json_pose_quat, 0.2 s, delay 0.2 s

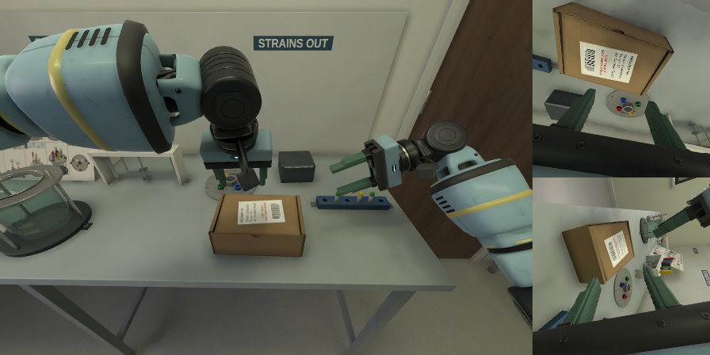R 590 -167 998, -4 91 -42, -1 42 91, 60. L 555 50 1024, 37 2 -93, -5 100 0, 70. Base. Head 0 36. Camera 218 0 1275, 81 0 -59, 0 -100 0
{"right": {"position": [0.590, -0.167, 0.998], "rotation": [0.014, 0.016, -0.843, -0.538], "gripper": 0.060}, "left": {"position": [0.555, 0.050, 1.024], "rotation": [0.190, -0.025, 0.981, 0.005], "gripper": 0.070}, "base": [0.000, 0.000, 0.000], "head": [0.003, 0.629]}

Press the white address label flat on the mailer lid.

{"done": true}
